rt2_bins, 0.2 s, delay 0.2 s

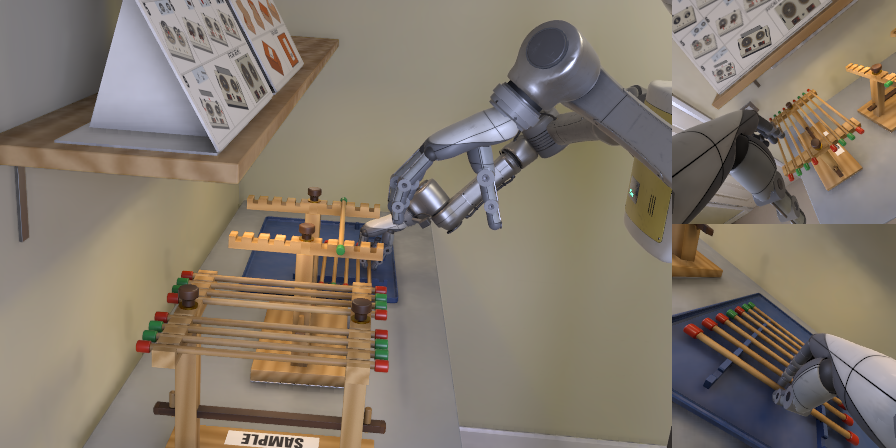R 608 -515 25, 14 0 -99, 99 3 14, 0, tips 17 40 134, 17 62 135, 7 47 76, -11 44 67. L 519 429 461, 0 0 -100, -100 0 0, 104, tips 9 10 133, 25 -112 135, 6 -113 135, -11 -113 131. Base. Camera 615 1404 755, 4 -95 -31, -100 -7 6

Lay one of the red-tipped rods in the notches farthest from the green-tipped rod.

0 128 128 133 128 128 128 255 128 128 128 128 128 128 128 129 127 128 129 127 128 128 128 128 128 128 0 128 128 128 128 128 128 128 128 128 128 128 128 128 128 128
